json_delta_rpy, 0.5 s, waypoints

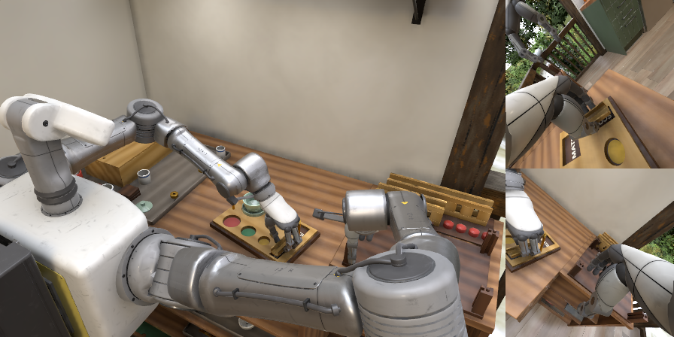R 446 -443 176, 0 0 -100, 100 9 0, 70, tips 12 8 134, 25 94 136, 6 94 135, -11 94 131. L 484 -239 56, 9 -5 -99, 21 98 -3, 23, tips 15 -31 134, 25 -70 135, 6 -70 135, -11 -46 60. Base. Camera -247 -572 866, 71 41 -57, 49 -87 -2

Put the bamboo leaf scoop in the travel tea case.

{"right": {"position": {"x": 0.0, "y": 0.9, "z": 0.3}, "rotation": {"roll": 0.1, "pitch": 0.5, "yaw": -0.3}, "thumb": {"thumb_x": 0.0, "thumb_y": -0.9, "thumb_z": -0.1}, "middle": {"middle_x": 0.0, "middle_y": -0.2, "middle_z": 0.0}, "ring": {"ring_x": 0.0, "ring_y": 0.2, "ring_z": 0.0}}, "left": {"position": {"x": -0.3, "y": 3.5, "z": -4.0}, "grip": 0.09, "thumb": {"thumb_x": 0.0, "thumb_y": -14.0, "thumb_z": -4.0}, "index": {"index_x": -0.9, "index_y": 7.0, "index_z": -1.9}, "middle": {"middle_x": 0.1, "middle_y": 7.0, "middle_z": -2.7}, "ring": {"ring_x": 0.0, "ring_y": 0.8, "ring_z": 0.7}}, "base": {"forward": -0.2, "left": 0.1, "turn_left": 0.0}}
